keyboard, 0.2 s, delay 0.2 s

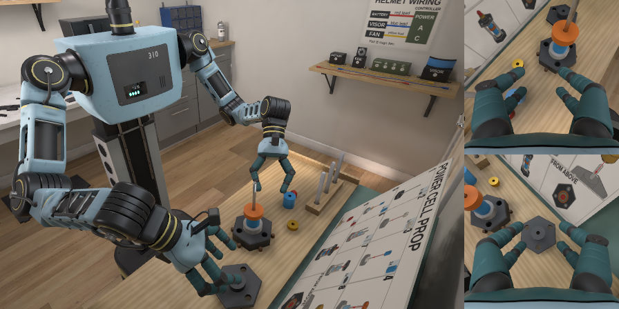R -17 448 288, 65 75 8, 12 0 -99, 52, tips 19 -34 131, 19 34 131, -19 34 131, -19 -34 131. L 99 461 527, -9 72 -69, -99 0 12, 49, tips 19 33 131, 19 -33 131, -19 -33 131, -19 33 131. Base. Camera 553, -1 56 83, 100 1 0

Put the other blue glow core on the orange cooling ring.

R> x1 L> d7 r2 w5
